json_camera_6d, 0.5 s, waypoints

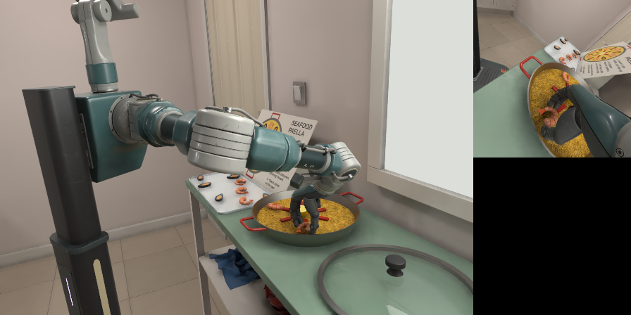R 180 178 881, 7 96 27, -44 -22 87, 42, tips 15 18 125, 24 74 126, 6 76 125, -10 41 60, -21 41 54. Base. Camera 475, -7 -96 -27
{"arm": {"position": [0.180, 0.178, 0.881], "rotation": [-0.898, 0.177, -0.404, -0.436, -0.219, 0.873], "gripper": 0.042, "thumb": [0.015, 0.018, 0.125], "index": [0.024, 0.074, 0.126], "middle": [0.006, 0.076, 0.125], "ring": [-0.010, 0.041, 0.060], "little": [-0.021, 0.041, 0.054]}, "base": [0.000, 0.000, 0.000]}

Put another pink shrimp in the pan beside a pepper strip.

{"arm": {"position": [0.182, 0.191, 0.885], "rotation": [-0.898, 0.178, -0.403, -0.436, -0.219, 0.873], "gripper": 0.027, "thumb": [0.017, 0.025, 0.124], "index": [0.024, 0.071, 0.125], "middle": [0.006, 0.072, 0.125], "ring": [-0.010, 0.041, 0.060], "little": [-0.021, 0.041, 0.054]}, "base": [0.000, 0.000, 0.000]}
